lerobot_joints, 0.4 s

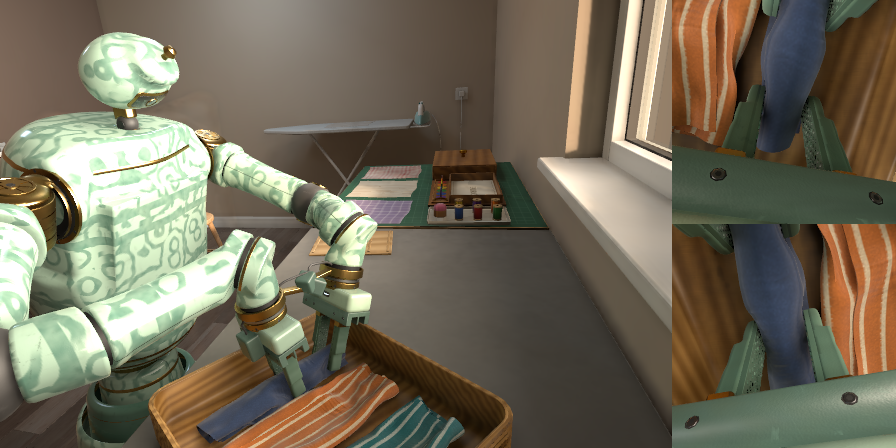R joints 85 49 -79 118 104 -100 41, 488 -179 23, 12 12 -98, 84 -54 3, 32. L joints 83 -5 -69 64 110 -106 -25, 526 -116 26, -16 -30 -94, -85 53 -3, 31. Torso joints 198. Base. Camera 753 -664 454, -31 89 -33, 95 30 -8
{"right_j1.pos": 85.2, "right_j2.pos": 49.5, "right_j3.pos": -79.1, "right_j4.pos": 118.5, "right_j5.pos": 103.7, "right_j6.pos": -99.8, "right_j7.pos": 41.0, "right_grip.pos": 29, "left_j1.pos": 83.1, "left_j2.pos": -4.8, "left_j3.pos": -69.0, "left_j4.pos": 64.1, "left_j5.pos": 110.2, "left_j6.pos": -106.5, "left_j7.pos": -25.3, "left_grip.pos": 28, "t1.pos": 198.3, "forward.pos": 0.0, "left.pos": 0.0, "turn_left.pos": 0.0}

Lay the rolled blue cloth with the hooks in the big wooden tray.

{"right_j1.pos": 85.3, "right_j2.pos": 49.5, "right_j3.pos": -79.1, "right_j4.pos": 118.6, "right_j5.pos": 103.8, "right_j6.pos": -99.9, "right_j7.pos": 41.1, "right_grip.pos": 32, "left_j1.pos": 83.2, "left_j2.pos": -4.7, "left_j3.pos": -69.0, "left_j4.pos": 64.3, "left_j5.pos": 110.3, "left_j6.pos": -106.5, "left_j7.pos": -25.2, "left_grip.pos": 31, "t1.pos": 198.3, "forward.pos": 0.0, "left.pos": -0.1, "turn_left.pos": 0.0}
